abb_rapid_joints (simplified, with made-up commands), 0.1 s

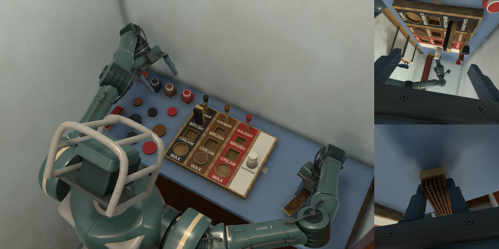R joints 98 55 -121 68 -65 92 26, 441 -417 39, -40 13 -91, -31 -95 0, 33. L joints 114 -4 140 58 73 109 44, 540 206 200, -23 -75 -63, 97 -25 -5, 110. Torso joints 335. Base. Camera -171 -427 1369, 43 33 -84, 52 -85 -7
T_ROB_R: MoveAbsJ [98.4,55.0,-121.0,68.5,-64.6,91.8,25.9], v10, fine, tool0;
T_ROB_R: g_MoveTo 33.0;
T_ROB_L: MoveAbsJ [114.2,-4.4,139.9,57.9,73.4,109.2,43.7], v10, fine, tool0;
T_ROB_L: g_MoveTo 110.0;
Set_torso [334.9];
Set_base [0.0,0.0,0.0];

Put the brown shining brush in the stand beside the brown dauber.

T_ROB_R: MoveAbsJ [105.1,55.9,-121.8,70.2,-63.4,97.2,27.4], v300, fine, tool0;
T_ROB_R: g_MoveTo 21.0;
T_ROB_L: MoveAbsJ [114.1,-4.4,139.9,58.0,73.4,109.2,43.7], v10, fine, tool0;
Set_base [-0.1,-0.2,0.0];
